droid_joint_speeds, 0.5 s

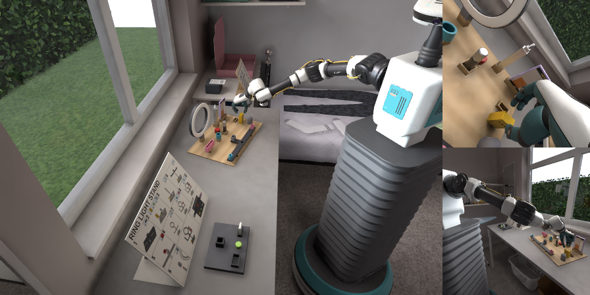R joints -19 69 70 36 -41 45, 293 -763 104, -18 -18 -97, 72 -70 0, 33, tips 15 23 124, 24 71 126, 6 71 125, -10 40 66, -21 39 59. Torso joints 451. Base. Camera 988 531 1002, -31 -72 -63, -90 42 -4

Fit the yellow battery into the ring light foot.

[0.04, -0.03, -0.08, 0.00, 0.02, -0.04, 0.65, 0.000, 0.000, 0.000, 0.000, 0.000, 0.000, 0.000, 0.000, 0.000, 0.000, 0.000, 0.000, 0.000, 0.000, 0.000, 0.000, 0.000, 0.000, 0.000]
